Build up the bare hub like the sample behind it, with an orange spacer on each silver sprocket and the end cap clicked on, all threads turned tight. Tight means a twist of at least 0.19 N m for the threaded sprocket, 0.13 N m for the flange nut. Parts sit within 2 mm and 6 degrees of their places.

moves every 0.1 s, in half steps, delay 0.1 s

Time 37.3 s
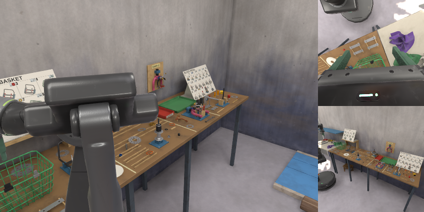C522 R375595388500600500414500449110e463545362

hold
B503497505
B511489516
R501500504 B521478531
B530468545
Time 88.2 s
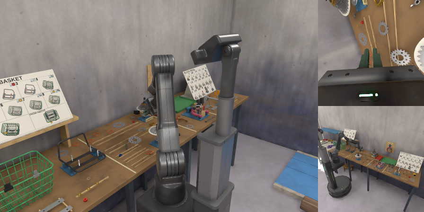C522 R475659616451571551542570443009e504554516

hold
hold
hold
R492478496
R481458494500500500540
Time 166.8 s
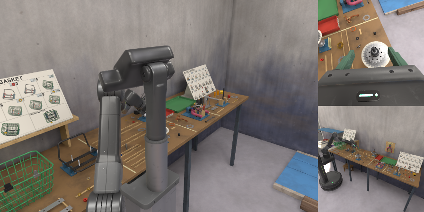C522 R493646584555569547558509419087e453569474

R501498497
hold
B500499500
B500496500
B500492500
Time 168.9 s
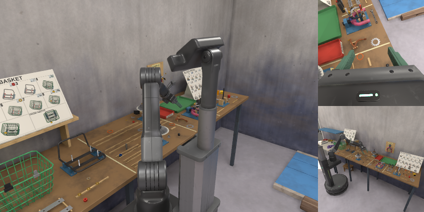C522 R534646633555570547558509419087e497569525

B499434500
B500432500
B500430500
B500429501
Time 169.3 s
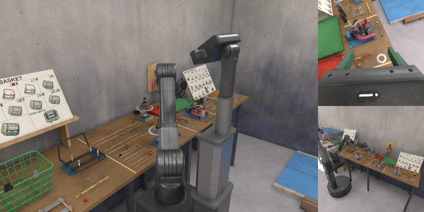C522 R554646655555569547558509419087e516569548

B500428501
B500426500
B499425500
B499425500
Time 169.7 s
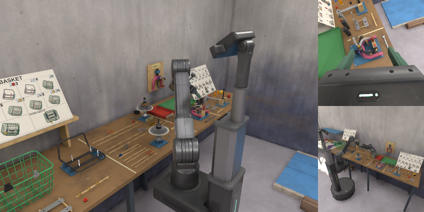C522 R574646680555569547558509419087e537569572

B500426500
B500426500
B500425501
B499425501
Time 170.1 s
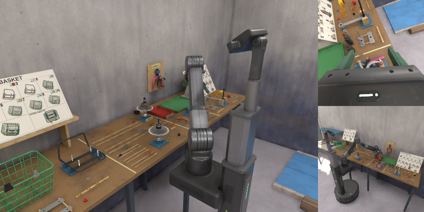C522 R595646705555569547558509419087e559569597

B499426500
B500428500
B500429500
B500430500
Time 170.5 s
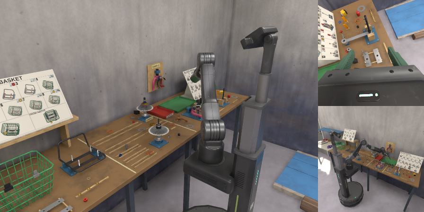C522 R617646729555570547558509419087e579569622

B500432500
B500434500
B499436500
B499438501
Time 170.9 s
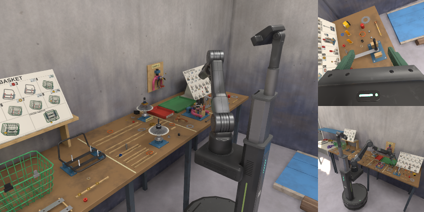C522 R636646752555570547558509419087e598569644

B500441501
B500443500
B500446500
B500450500
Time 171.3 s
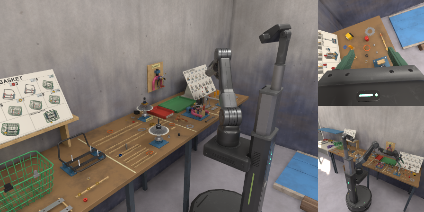C522 R652646772555570547558509419087e615569663

B500453500
B499456500
B499460500
B500464500
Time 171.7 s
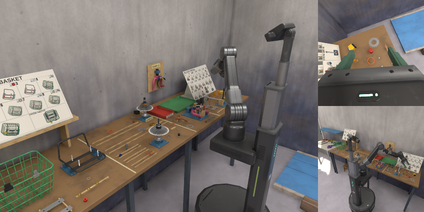C522 R666646787554570547558509419087e627569678

B500467500
B500471500
B500475500
B500479500
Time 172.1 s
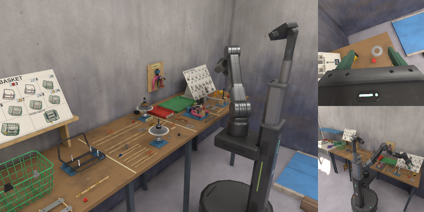C522 R675646798554570547558509419087e636569688

B500483500
B500488500
B500492500
hold
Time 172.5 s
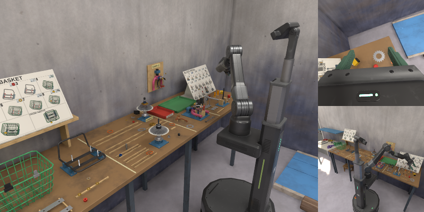C522 R679646803554570547558509419087e640569692

hold
hold
R483524489498506511465
R466554482494512524500
